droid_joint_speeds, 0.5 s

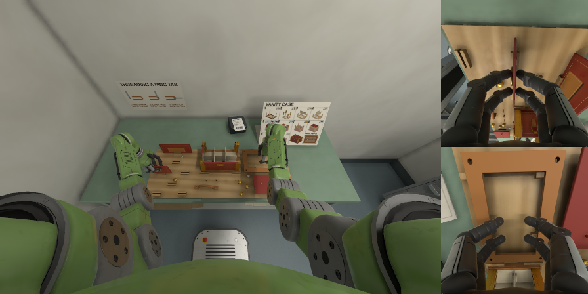R joints 8 26 1 65 143 113 -46, 566 -267 65, -1 0 -100, -100 0 1, 34, tips 19 -25 146, 18 25 147, -18 25 146, -18 -25 146. L joints 30 1 53 35 153 119 -70, 484 366 102, 0 -26 -97, 100 0 0, 6, tips 18 10 147, 18 -12 146, -18 -11 147, -18 10 147. Torso joints 839. Base. Head 0 56. Camera 105 1 873, 56 0 -83, 0 -100 0

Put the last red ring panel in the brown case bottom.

[0.00, 0.00, 0.00, 0.00, 0.00, 0.00, 0.00, 0.73, 0.000, 0.000, 0.000, 0.000, 0.000, 0.000, 0.000, 0.000, 0.000, 0.000, 0.000, 0.000, 0.00, 0.00, 0.00, 0.00, 0.00, 0.00, 0.00, 1.00, 0.000, -0.037, -0.020, 0.000, 0.053, -0.030, 0.000, 0.054, -0.034, 0.000, -0.056, -0.034, 0.000, 0.000, 0.000, 0.000, 0.00, 0.00]
